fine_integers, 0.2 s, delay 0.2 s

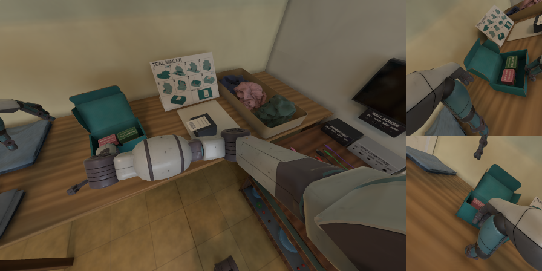R 661 194 43, 23 3 -97, 96 14 23, 66, tips 21 15 153, 30 101 154, 6 101 155. L 798 403 223, 8 1 -100, -80 59 -5, 119, tips 21 14 152, 30 -130 154, 6 -128 155. Base. Camera 218 -33 591, 59 -27 -76, -42 -91 0
66132,19437,4330,19444,22490,2639,6574,2113,1484,15302,2976,10091,15421,575,10104,15450,79766,40330,22294,-13874,27374,-366,11900,2123,1370,15177,3012,-12953,15363,598,-12848,15456,0,0,0

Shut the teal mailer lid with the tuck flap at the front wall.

66144,19439,4330,19443,22494,2635,6613,2122,1537,15281,2970,10026,15423,577,10157,15454,83288,39730,22324,-14322,27195,-673,10046,2119,-21,15304,3013,-12010,15478,594,-11660,15452,14,-8,2
